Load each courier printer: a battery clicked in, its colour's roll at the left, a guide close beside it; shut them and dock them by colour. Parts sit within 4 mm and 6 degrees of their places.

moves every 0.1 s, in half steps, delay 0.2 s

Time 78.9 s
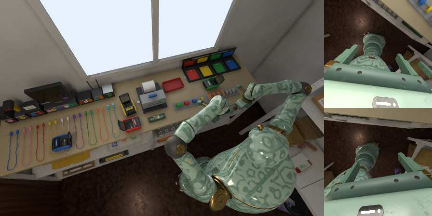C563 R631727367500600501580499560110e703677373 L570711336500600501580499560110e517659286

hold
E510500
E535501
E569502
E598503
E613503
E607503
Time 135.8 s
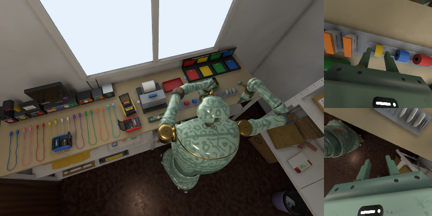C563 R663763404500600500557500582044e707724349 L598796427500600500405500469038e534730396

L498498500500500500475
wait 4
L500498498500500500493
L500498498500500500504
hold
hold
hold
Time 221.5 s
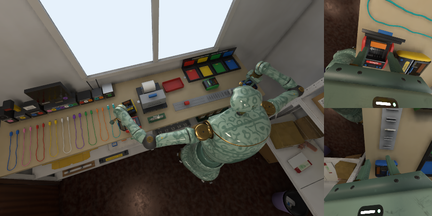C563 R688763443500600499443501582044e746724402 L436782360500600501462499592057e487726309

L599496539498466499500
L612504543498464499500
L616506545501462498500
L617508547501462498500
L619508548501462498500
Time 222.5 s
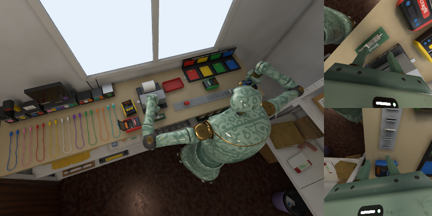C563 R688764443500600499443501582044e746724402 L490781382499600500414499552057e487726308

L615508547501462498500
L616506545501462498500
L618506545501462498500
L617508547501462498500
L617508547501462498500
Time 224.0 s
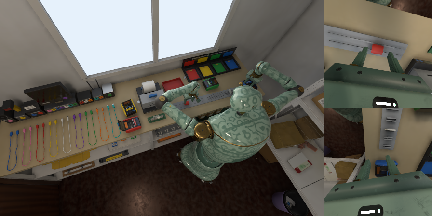C563 R688764443500600499443501582044e746724402 L563785413500600500405500470057e503722373

hold
L496516511
L493532521
L493544519
L497544509
L499530504
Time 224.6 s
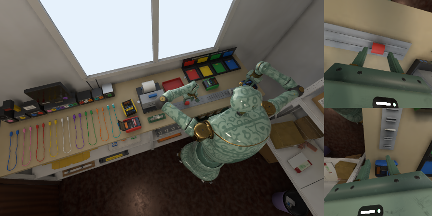C563 R688764443500600499443501582044e746724402 L562790416500600500405500470057e504724374

L500514500
hold
hold
L501498498500500500476
hold
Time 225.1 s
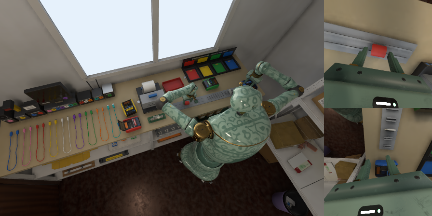C563 R688764443500600499443501582044e746724402 L562796417500600500405500470057e504728375

hold
hold
hold
L500500500500500500493
L500500500500500500504
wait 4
L499484497
L499464497
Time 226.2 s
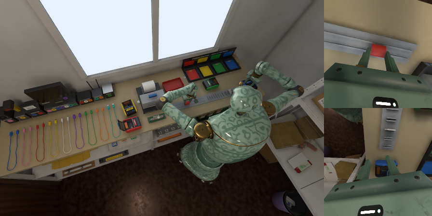C563 R688764443500600499443501582044e746724402 L562796417500600500405500470040e504728375

L500432500
L498410499
L487410493500504500500
L472428484500510500500
L440456471500522500500
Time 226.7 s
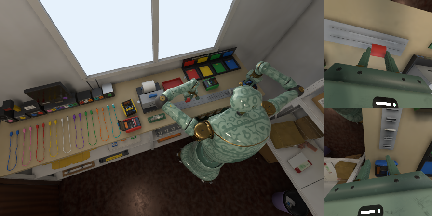C563 R688764443500600499443501582044e746724402 L561780416500600500405500470040e504720374

L413480459500532500500
L393496448498538499500
L386502443498542499500
L383502442499544502500
L382502444499544502500
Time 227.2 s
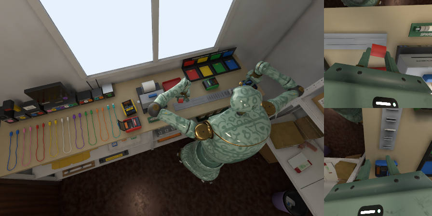C563 R688764443500600499443501582044e746724402 L544772408501600500400501492040e493714356

L382504444499544502500
L380504443499544502500
L378502443500544500500
L380502443500544500500
L380502443499544502500
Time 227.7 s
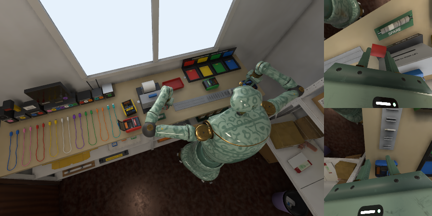C563 R688764443500600499443501582044e746724402 L512773393501600500406500533040e486718325

L379504445499544504500
L379504445499544502500
L377502445499544502500
L378502443501544503500
L380504443501544503500
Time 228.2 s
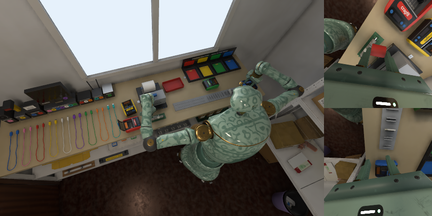C563 R688764443500600499443501582044e746724402 L477773376501600500429501571040e488725306

L387508448499540504500
L400514452499536504500
L429516467499526504500
L458516481499514502500
L481510493499506502500
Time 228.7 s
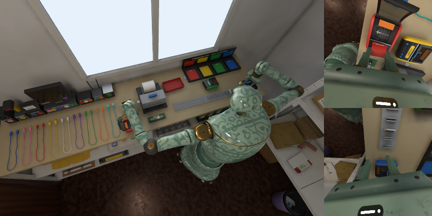C563 R688764443500600499443501582044e746724402 L449776362501600501459500591040e489727302

L494502498
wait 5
L500500500
hold
hold
hold
L492514497
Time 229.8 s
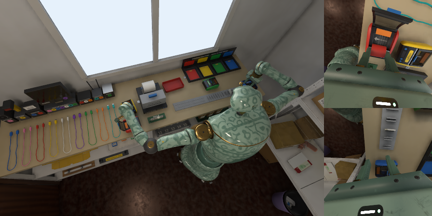C563 R688764443500600499443501582044e746724402 L445778361500600500463500593040e488727303

L487532495
L491550497
L496560499
L501556498
L501546498
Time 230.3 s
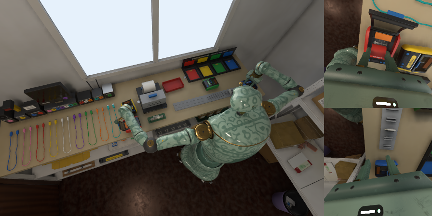C563 R688764443500600499443501582044e746724402 L443786360500600500463500593040e488727304

L501530498
L500518500
L500508500
hold
hold
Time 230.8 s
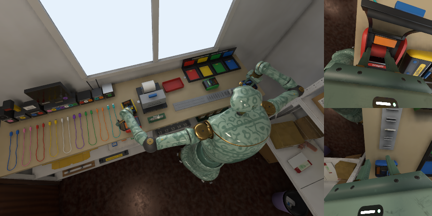C563 R688764443500600499443501582044e746724402 L443795360500600500463500593040e488728305

L500500500500500500510
L500500500500500500503
R497502501500508500480 L500492500
R493506502500520500500 L501478498
R483514505500538500500 L503458499
R476522509500556500500 L506438502
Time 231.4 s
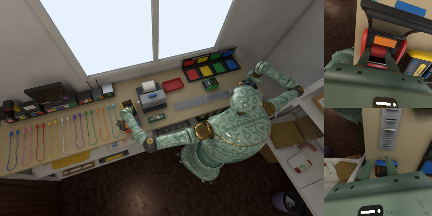C563 R688764443500600499445501583024e746724402 L443795360500600500463500593043e488728305

R471526511500570500500 L521432507
R469528510500576500500 L544442513
R469530510500578500500 L573458521
R468530512500576500500 L596470529
R466528512500578500500 L611474534
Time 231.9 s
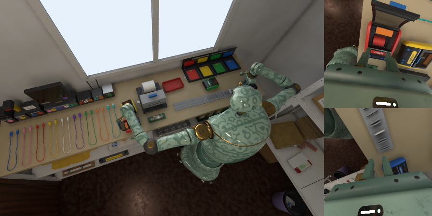C563 R682770446500600499495501600024e743726408 L448781362500600501463499593043e489727302

R468528512500578500500 L615476536499502497500
R468528512502578501500 L615476534
R467528510500578500500 L615478534499500497500
R469528510500574500500 L615476534
R473526512500568500500 L615476536
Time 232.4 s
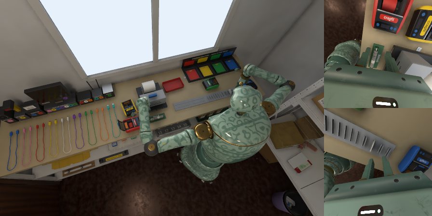C563 R673778449500600499563500578024e737727415 L475773371499600500464500593043e489727300

R478520509500556500500e483496517 L615478536
R484512503500536500500e495494509 L615478534e490474560
R493504502502518501500 L613476533
R498502499502508501500 L607476533
R500500500500502500500 L592482528
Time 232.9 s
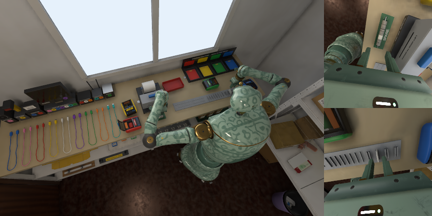C563 R666784451500600499594500533024e732728420 L506767381499600500463500593043e487723312

L569486520
L543492511
hold
hold
hold
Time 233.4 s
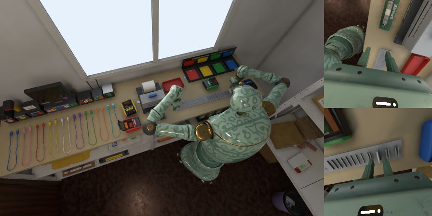C563 R666785452500600499595500530024e732728421 L527762387499600500463500593043e486717328

R502514488 L502500501500500500500
R503530478
R505538480
R502538488
R502526494
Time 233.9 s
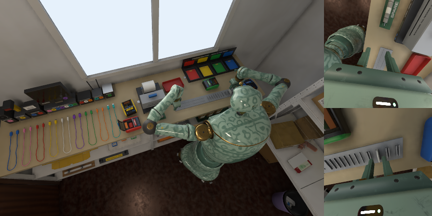C563 R666788449500600500595500530024e733729420 L527763387500600500463500593043e486717329

R501512498
hold
R500500500
R500500500500500500476
hold
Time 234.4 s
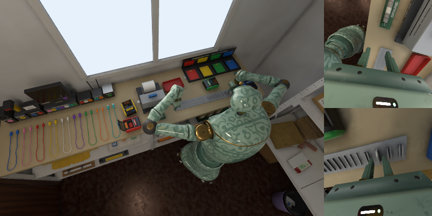C563 R666794448500600499595500530024e733731419 L527763387500600500463500593043e486717329

hold
hold
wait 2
R500484500
R500468500
R501442498
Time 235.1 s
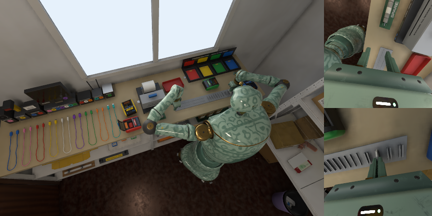C563 R666794448500600499595500530003e733731419 L527763387500600500463500593043e486717329

R501422498
R492412497500496500500
R480416495500492500500
R454438492500482500500
R426464489500470500500
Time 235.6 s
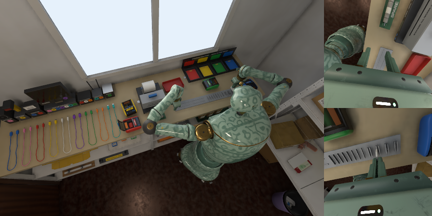C563 R666778448500600500595500531003e733725419 L527763387500600500463500593043e486717329

R402480485500460500500
R388484482500454500500
R383486478499452502500
R382488480499452502500
R382488480499452502500
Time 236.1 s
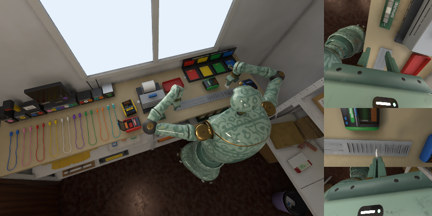C563 R645767445501600500582500557003e716720432 L527763387500600500463500593043e486717329

R382488480501452503500
R380488479501452503500
R382488480499452502500e384508510
R386488481499454502500e383512502
R391488483501456503500
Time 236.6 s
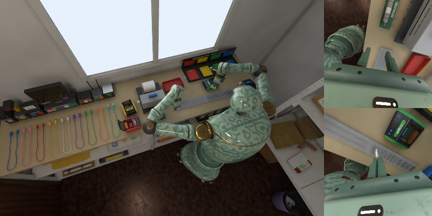C563 R613764439501600500549500587003e685717441 L527763387500600500463500593043e486717329

R416492486501466503500
R444494491501476503500 L501498498
R473498497
hold
hold
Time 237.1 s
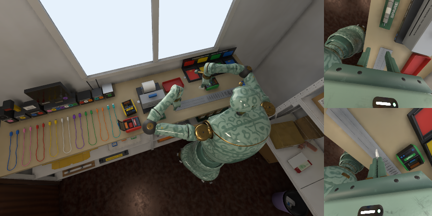C563 R588761435501600500516500599003e660719440 L527763387500600500463500593043e486717329

hold
hold
hold
B501506505
B502518513
B503530522
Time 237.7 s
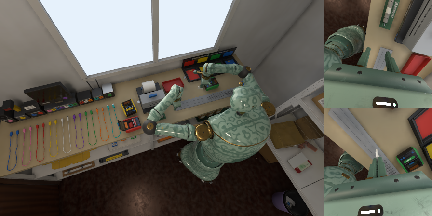C563 R587761435500600500515500599003e659719439 L527763387500600500463500593043e486717328

B504540529
R497498497 B505549536
B505553539
B505555540
B505554540
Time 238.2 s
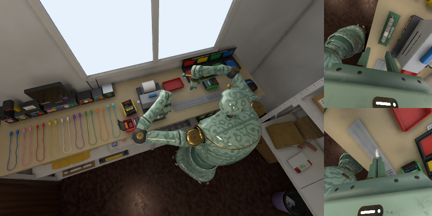C563 R561761426500600500506500600003e632719437 L505762374500600500455500589043e469717312

B505549537
B504542531
B504533524
B503521516
B501510507
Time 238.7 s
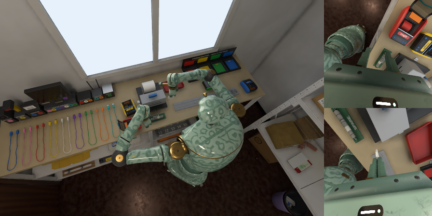C563 R520761408501600500492500600003e589719429 L472763349500600500443500582043e446717282

B502508506
B507518514
B513532525
B516544535
B519552541
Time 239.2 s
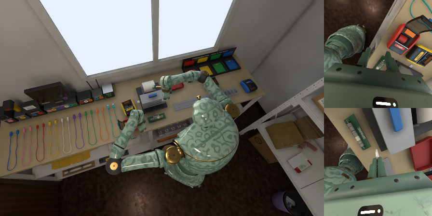C563 R509761403499600500488500599003e575719426 L464762341499600500440500580043e439717272

B520556544
B520556544
B519554542
B517547536
B513537529
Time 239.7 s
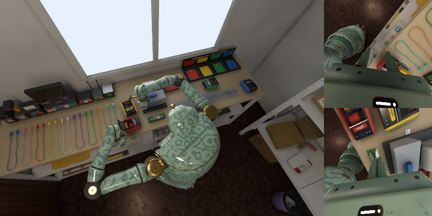C563 R466761382500600500473500596003e529719416 L431763314500600500428500570043e418717243

B509524519
B504510509
hold
hold
hold
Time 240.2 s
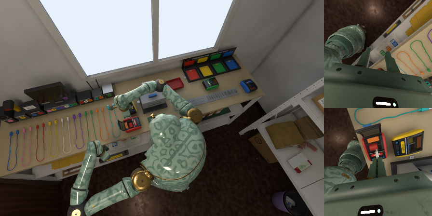C563 R441761366501600500464500593003e502719406 L413763295500600500422500563043e407717224

hold
hold
hold
R503516500
R502536499
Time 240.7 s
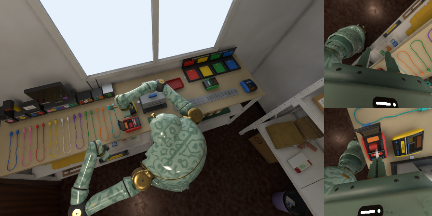C563 R442761366500600500464500593003e502719406 L413763295500600500422500563043e407717224

R504554499
R504562499
R504550499
R503530500
R502512499501498502500
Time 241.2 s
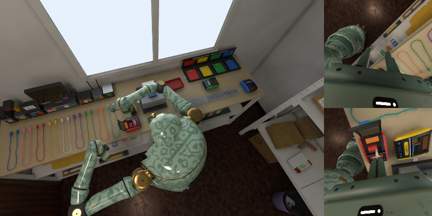C563 R443772366500600500464500593003e502726407 L414763296500600500422500563043e407717224

hold
R500498500500500500500
hold
hold
hold
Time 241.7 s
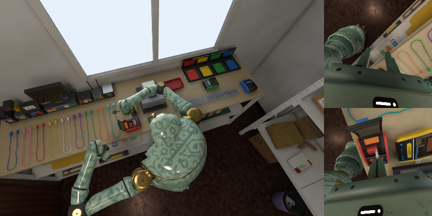C563 R443776366500600500463500593003e503730407 L414763296500600500422500563043e407717224

R494516500
R487534498500502500500
R490544498e495542491
R496544498e500542494
R502534499
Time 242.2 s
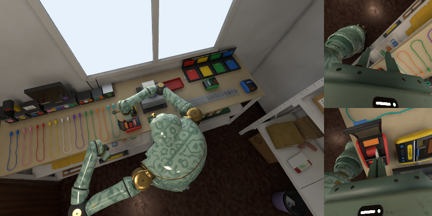C563 R441780366500600500464500593003e502732406 L414763296500600500422500563043e407717224

R502522499
R502524499
R502530499
R502520499
hold
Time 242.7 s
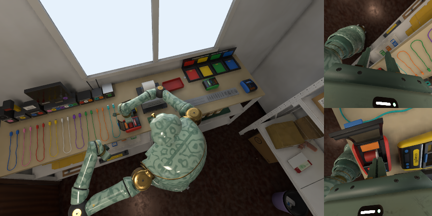C563 R441789366500600500464500593003e502740405 L414763296500600500422500563043e407717224

hold
hold
R501512502
R501520502
R501518502
